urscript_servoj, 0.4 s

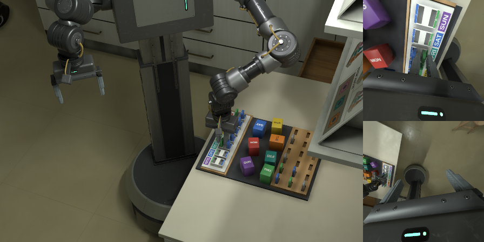R joints 141 27 -135 87 -78 45 136, 542 -327 521, 0 0 -100, 0 -100 0, 110. L joints 76 16 -112 101 -67 -18 138, 425 121 62, 0 0 -100, -59 -81 0, 16. Torso joints 877. Base. Camera 1781 -226 1606, -69 10 -71, 22 97 -7
servoj([2.4630, 0.4737, -2.3581, 1.5131, -1.3530, 0.7796, 2.3788]) # right
rq_move(0) # right
servoj([1.3225, 0.2798, -1.9531, 1.7704, -1.1685, -0.3186, 2.4137]) # left
rq_move(217) # left
set_torso([0.877])
set_base([0.000, 0.000, 0.0000])

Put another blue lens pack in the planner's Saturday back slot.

servoj([2.4625, 0.4719, -2.3579, 1.5118, -1.3532, 0.7803, 2.3790]) # right
servoj([1.3897, 0.3238, -1.9152, 1.8301, -1.2192, -0.2649, 2.4312]) # left
set_base([0.000, 0.000, -0.0003])
